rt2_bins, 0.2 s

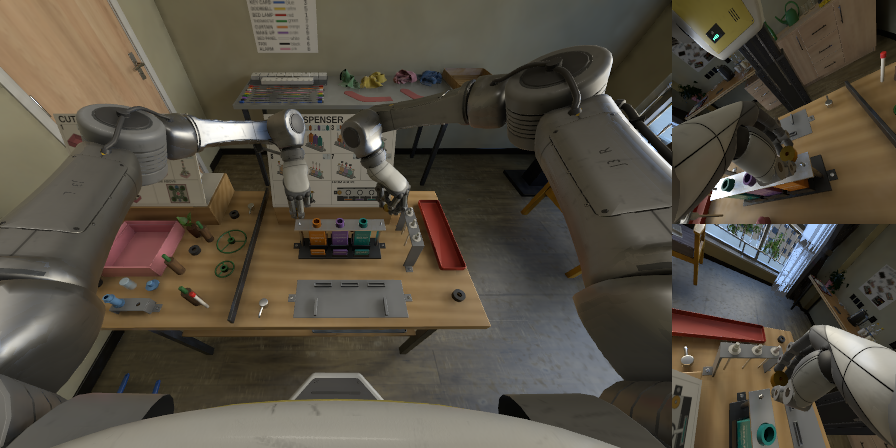R 597 -154 210, 0 0 -100, -59 -81 0, 18, tips 15 31 134, 26 66 135, 7 65 135, -11 47 60. L 599 119 191, 0 1 -100, 97 25 0, 18, tips 16 -33 134, 26 -68 136, 7 -66 135, -12 -47 60. Base. Head 0 50. Camera 135 1 686, 64 0 -77, 0 -100 0

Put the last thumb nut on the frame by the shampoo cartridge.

0 129 132 121 128 128 197 247 128 128 128 128 128 128 128 128 128 128 128 128 128 129 122 128 127 192 248 128 128 128 128 128 128 128 128 128 128 128 128 128 128 128 128 128
